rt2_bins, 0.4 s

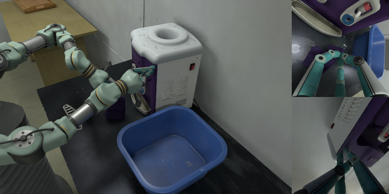R 634 392 306, 54 84 -3, -84 54 0, 25, tips 0 34 130, 12 12 155, -10 5 154. L 474 395 150, 71 5 -71, 70 5 71, 0, tips 0 5 147, 11 -3 147, -5 -3 145. Camera 783 -359 833, -17 74 -66, 97 23 0

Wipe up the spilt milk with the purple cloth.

0 128 128 128 128 128 128 202 128 128 128 130 129 128 128 128 128 128 128 128 128 128 128 188 128 128 128 128 128 128 128 128 128
